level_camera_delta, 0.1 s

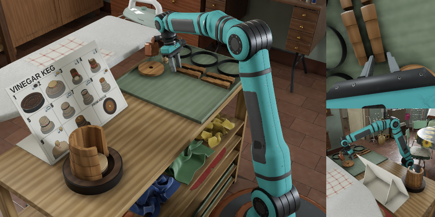R 64 915 1547, 23 96 -16, -57 0 -82, 35. Camera 938, 0 60 80, 100 0 0

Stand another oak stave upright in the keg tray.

R501500500500500500479
